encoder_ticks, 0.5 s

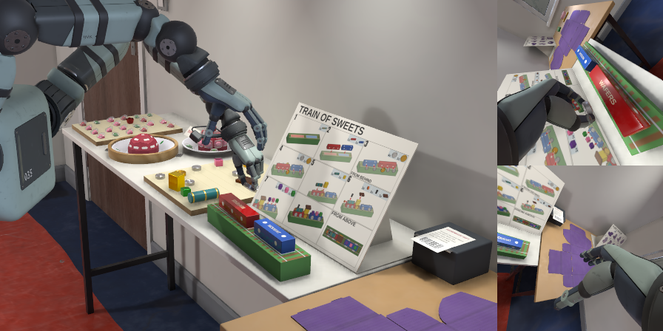R joints 152 11 48 87 55 -26 -14, 550 -89 328, 0 0 -100, 100 0 0, 81, tips 13 -10 103, 18 89 104, 3 90 105, -11 90 102. L joints 145 39 11 107 8 -12 -74, 532 267 113, 10 12 -99, -71 70 1, 13, tips 13 -20 104, 12 -56 105, 6 -37 55, -8 -35 49. Torso joints 624. Base. Camera 729 -1238 685, -12 94 -33, 99 13 1
3777,2174,2600,3043,2669,1754,1883,81,13,-10,103,18,89,104,3,90,105,-11,90,102,3693,2493,2178,3266,2143,1915,1206,13,13,-20,104,12,-56,105,6,-37,55,-8,-35,49,624,0,0,2048

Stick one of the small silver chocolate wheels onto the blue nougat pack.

3777,2174,2600,3044,2670,1754,1883,81,13,-10,103,18,89,104,3,90,105,-11,90,102,3439,2344,2357,2926,2074,1655,1350,0,13,-29,102,14,-48,103,6,-37,55,-8,-35,49,624,0,0,2048
